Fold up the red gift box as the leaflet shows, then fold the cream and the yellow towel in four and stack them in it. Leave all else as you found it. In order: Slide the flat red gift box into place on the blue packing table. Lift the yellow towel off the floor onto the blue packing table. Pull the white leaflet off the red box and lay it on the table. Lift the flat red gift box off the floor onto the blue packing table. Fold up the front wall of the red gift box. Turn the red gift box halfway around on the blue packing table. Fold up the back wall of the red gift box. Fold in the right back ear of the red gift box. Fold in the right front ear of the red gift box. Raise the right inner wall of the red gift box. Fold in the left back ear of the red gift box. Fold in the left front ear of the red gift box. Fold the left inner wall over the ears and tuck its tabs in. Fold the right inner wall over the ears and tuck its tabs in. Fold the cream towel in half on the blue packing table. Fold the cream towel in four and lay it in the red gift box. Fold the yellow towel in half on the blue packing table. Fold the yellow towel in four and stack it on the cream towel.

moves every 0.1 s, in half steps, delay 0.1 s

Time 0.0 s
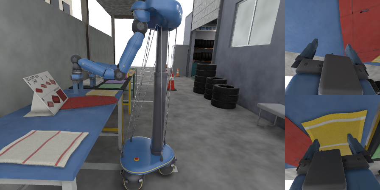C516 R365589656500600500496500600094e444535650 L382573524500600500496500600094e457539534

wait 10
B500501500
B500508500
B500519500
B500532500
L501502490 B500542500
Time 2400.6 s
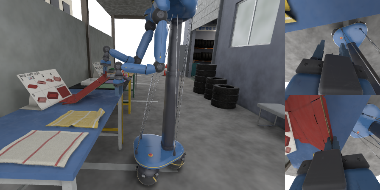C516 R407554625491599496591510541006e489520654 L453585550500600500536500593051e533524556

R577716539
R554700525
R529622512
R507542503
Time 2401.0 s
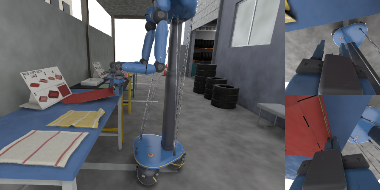C516 R422597632490599496590511542007e503523658 L454584551500600499536501593051e533524556

hold
hold
hold
hold
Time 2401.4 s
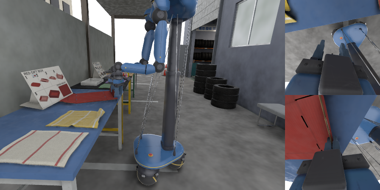C516 R422599632490599496591511541006e502523658 L453585550500600500536500593051e533524556

R503500501
hold
R499498498
R486432492
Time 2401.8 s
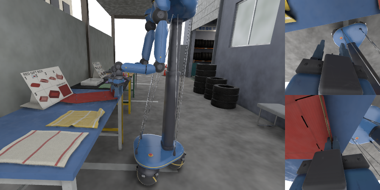C516 R422599632490599496591511541006e502523658 L453585551500600499536500593051e533524556

R469338484
R445286473
R412278459
R425350464
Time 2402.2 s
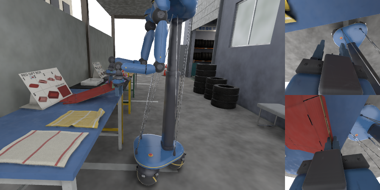C516 R413564628490599495591511541006e489520654 L453585551500600499536500593051e533524556

R509520504
R577662536
R582714540
R557698530
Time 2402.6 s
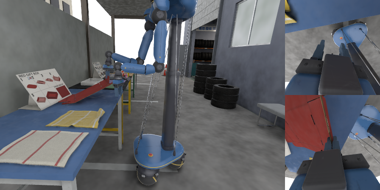C516 R416575629491600497591510541006e500523657 L452585550500600500536500593051e533525556

R517554508
R475378487
R435290468
R405280454
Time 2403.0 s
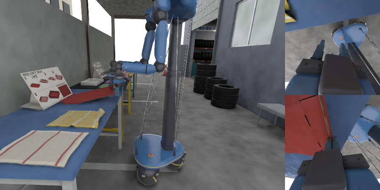C516 R417573630490599495590511542006e496522656 L453585551500600499536501593051e533524556

R439378470
R530554514
R586678543
R578716541
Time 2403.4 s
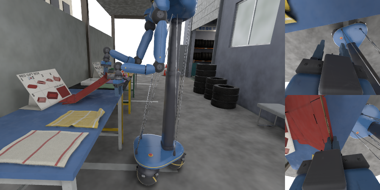C516 R413565628491600497591510541006e496522656 L452585550501600500536500593051e533525556

R548678524
R508518502
R468352483
R428284465
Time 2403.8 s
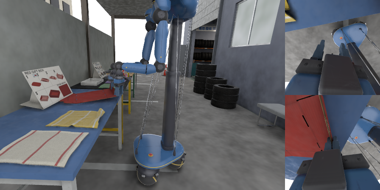C516 R420583631490599496590511542006e500523658 L453585551500600499536501593051e533524556

R403286455
R457410480
R550586523
R589698543
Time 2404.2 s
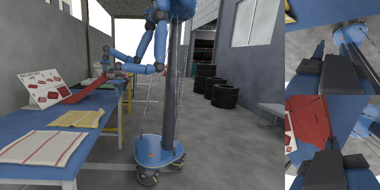C516 R408556626491600496591510541006e491521654 L453585550500600500536500593051e533525556

R573726537
R538642519
R496462498
R456324478
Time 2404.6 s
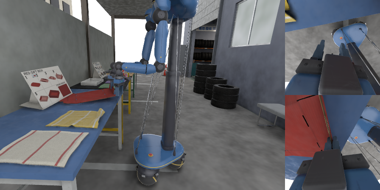C516 R422589632490599496590511542006e502523658 L454584551500600499536501593051e533524556

R420284460
R411310457
R483462492
R568628533
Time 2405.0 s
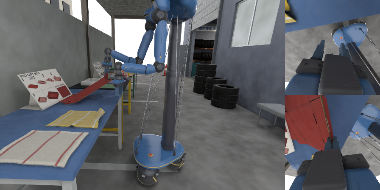C516 R406550624490599495591511541006e486519653 L453585550500600500536500593051e533524556

R589712543
R566724534
R526594512
R485406491
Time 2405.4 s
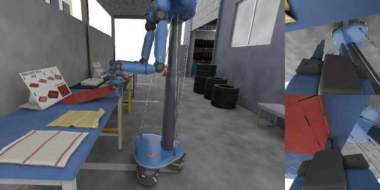C516 R422592632490599497590510542006e503524659 L454584551500600499536501593051e533524556

R441300471
R408280456
R428348465
R510512505
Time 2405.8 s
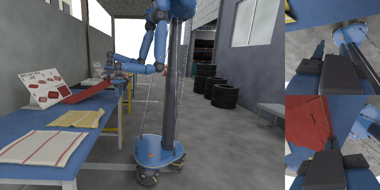C516 R408553625490599495590511541006e484518652 L453585551500600500536500593051e533524556

R580660540
R583720542
R555696527
R512534504
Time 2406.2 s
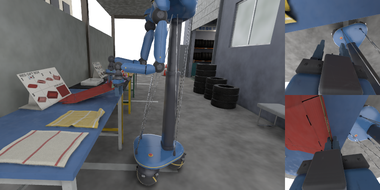C516 R420586632490599497590510542006e502523658 L453585551500600499536501593051e533524556

R469356484
R425280464
R401282452
R456406478
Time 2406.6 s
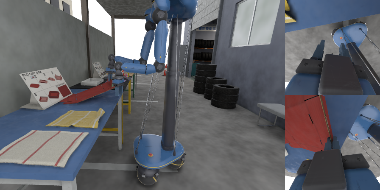C516 R411559627490599495590511541006e486519653 L453585551500600499536500593051e533524556

R550584523
R589696543
R573724537
R538642519
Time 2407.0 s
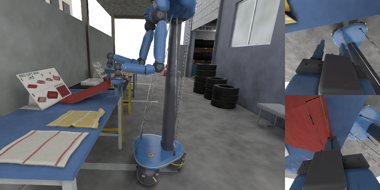C516 R418579631490599497590510542006e501523658 L453585551500600500536500593051e533524556

R495456496
R451314474
R415278459
R415320459
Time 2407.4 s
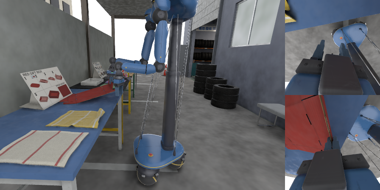C516 R415565629490599495590511541006e491521655 L453585551500600499536500593051e533524556

R492480495
R575640536
R589714543
R563716531
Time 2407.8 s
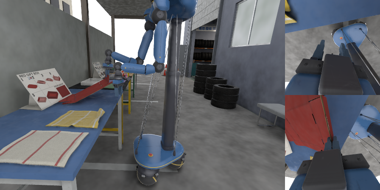C516 R417571629491600497590510542006e500523657 L453585550500600500536500593051e533525556

R519572512
R478384488
R434286466
R403274452
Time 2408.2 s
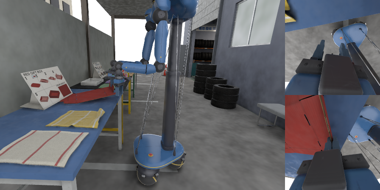C516 R418573630490599495590511542006e496522656 L453585551500600499536500593051e533524556

R439374470
R530552514
R586680543
R580720540
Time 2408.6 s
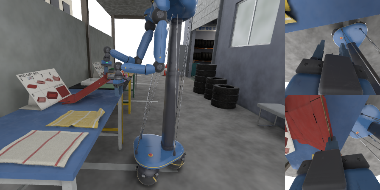C516 R411558626491600496591510541002e490520654 L452585550501600500536500593051e533524556

R554700525
R526616512
R506534501
R496504498
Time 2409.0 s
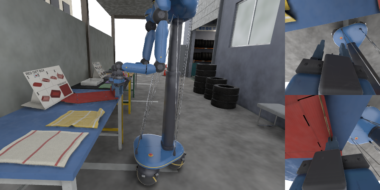C516 R423597633490599496590511542002e504524659 L453585551500600499536501593051e533524556

hold
hold
hold
hold
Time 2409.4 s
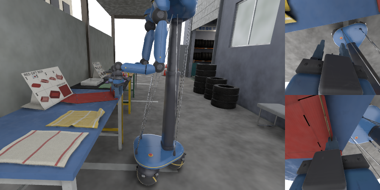C516 R423597632491599495590511541002e503524659 L453585551500600500536500593051e533524556

hold
R500500500
hold
hold
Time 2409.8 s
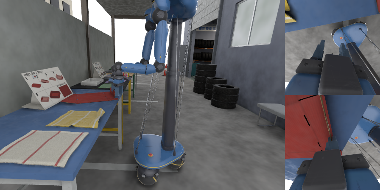C516 R423597633491599495590511542002e504524659 L453585551500600499536500593051e533524556

hold
hold
hold
hold
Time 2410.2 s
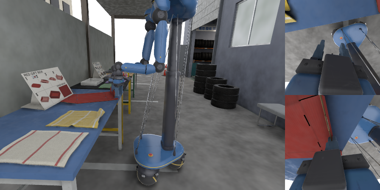C516 R423597633490599495590511542002e504524659 L453585551500600499536500593051e533524556

hold
hold
hold
R500500500506500501500
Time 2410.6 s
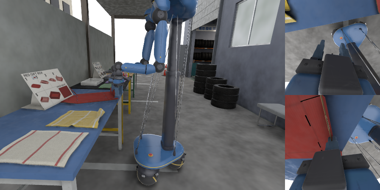C516 R423597633491599495590511541002e504524659 L453585551500600500536500593051e533524556

hold
hold
hold
hold
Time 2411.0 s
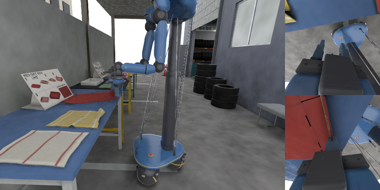C516 R423597632490599496591510541002e503524659 L453585551500600500536500593051e533524556

hold
hold
hold
hold
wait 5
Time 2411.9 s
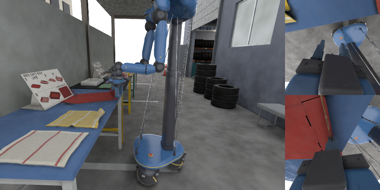C516 R423597632490599496590510541002e503524659 L453585551500600500536500593051e533524556

hold
hold
hold
hold
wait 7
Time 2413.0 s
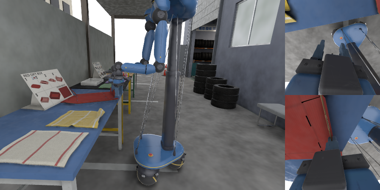C516 R423597632490599496590510542002e503524659 L453585551500600500536500593051e533524556

hold
hold
hold
hold
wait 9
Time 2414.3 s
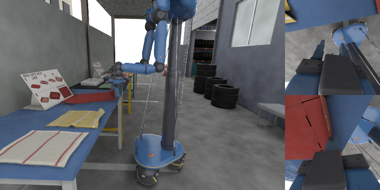C516 R423597632490599496590510542002e503524659 L453585551500600500536500593051e533524556

hold
hold
hold
hold
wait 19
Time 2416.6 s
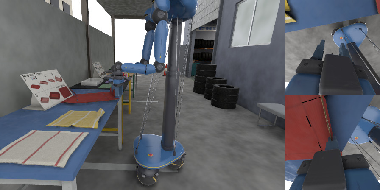C516 R423597632490599496590510542002e503524659 L453585551500600500536500593051e533524556

hold
hold
hold
hold
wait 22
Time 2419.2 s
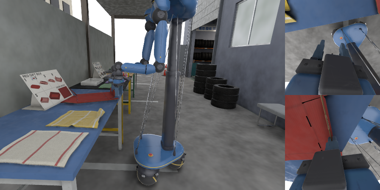C516 R423597632490599496590510542002e503524659 L453585551500600500536500593051e533524556

hold
hold
hold
hold
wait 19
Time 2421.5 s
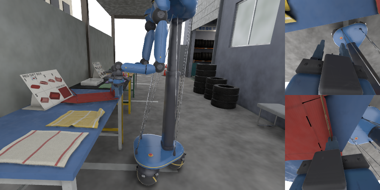C516 R423597633490599497590510542002e503524659 L453585551500600500536500593051e533524556

hold
hold
hold
hold
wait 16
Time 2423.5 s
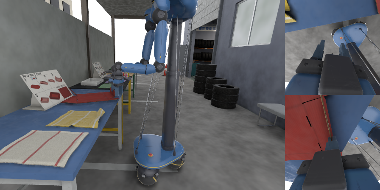C516 R423597632490599497590510542002e503524659 L453585551500600500536500593051e533524556

hold
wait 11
R501498502499502498500
hold
hold
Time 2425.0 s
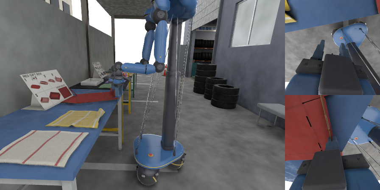C516 R423597633490599497590510542002e503524659 L453585551500600500536500593051e533524556

R500500500
hold
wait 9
R506502501494500516500
R510504505484500531500
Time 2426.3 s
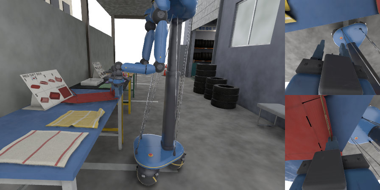C516 R423597632486599494590515541002e506524660 L453585551500600500536500593051e533524556

R514508508483500537500
R513508506483502537500
R513510506483500537500
R510512505483500537500
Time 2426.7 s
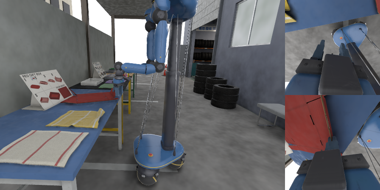C516 R426599634459589481581545537002e524524665 L453585551500600500536500593051e533524556

R509514504483500537500
R508512505484500534500
R506506506491502520500
R505502504497502507500
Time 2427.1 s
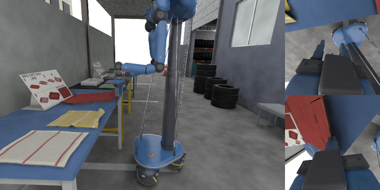C516 R427602634440575472568566531002e533523667 L453585551500600500536500593051e533524556

hold
hold
hold
hold
hold
